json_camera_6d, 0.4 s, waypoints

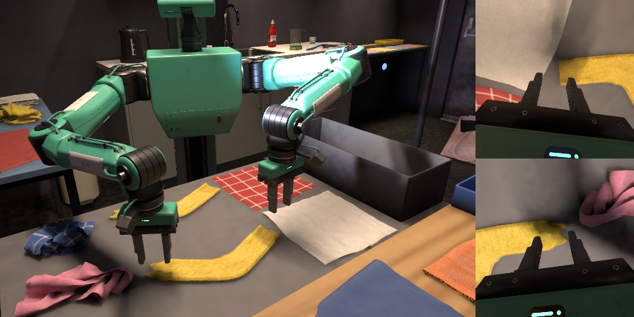R -176 208 747, 2 92 40, -100 3 -1, 44. L 103 110 862, 1 92 40, -75 27 -60, 40. Base. Camera 534, -2 -92 -40
{"right": {"position": [-0.176, 0.208, 0.747], "rotation": [0.021, 0.400, -0.916, -1.000, 0.027, -0.011], "gripper": 0.044}, "left": {"position": [0.103, 0.110, 0.862], "rotation": [0.661, 0.294, -0.690, -0.750, 0.275, -0.601], "gripper": 0.040}, "base": [0.000, 0.000, 0.000]}

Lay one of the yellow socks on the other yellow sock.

{"right": {"position": [-0.174, 0.223, 0.769], "rotation": [0.001, 0.403, -0.915, -1.000, 0.020, 0.007], "gripper": 0.044}, "left": {"position": [0.069, 0.171, 0.874], "rotation": [0.845, 0.202, -0.496, -0.535, 0.341, -0.773], "gripper": 0.040}, "base": [0.000, 0.000, -0.001]}
